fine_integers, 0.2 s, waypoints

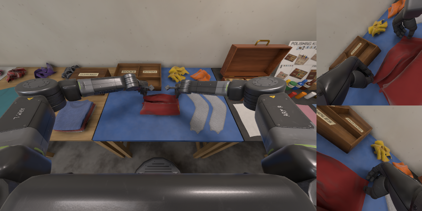R 591 -140 15, 1 0 -100, 100 -1 1, 20, tips 15 29 124, 21 64 126, 3 65 125, -12 65 122, -28 67 110. L 551 92 72, 0 0 -100, -96 28 0, 0, tips 14 -41 125, 20 -51 126, 3 -48 126, -13 -47 121, -28 -49 109. Base. Head 0 54. Camera 68 0 623, 58 0 -82, 0 -100 0
59128,-13980,1529,22284,21997,157,1981,1504,2945,12434,2059,6399,12580,349,6453,12529,-1247,6481,12171,-2762,6674,10950,55124,9227,7249,-18799,25165,-10,0,1387,-4119,12457,1967,-5139,12577,312,-4790,12590,-1295,-4726,12143,-2764,-4885,10894,0,0,0,1,9506

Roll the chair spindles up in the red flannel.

59121,-13992,1388,22277,21996,151,1991,1516,2925,12500,2058,6411,12583,352,6460,12527,-1251,6495,12174,-2768,6613,10947,54721,9178,7673,-18797,25178,11,0,1695,-6310,11509,1947,-3794,12014,459,-4163,12234,-1293,-4757,12140,-2729,-4916,10896,-6,1,0,3,9501
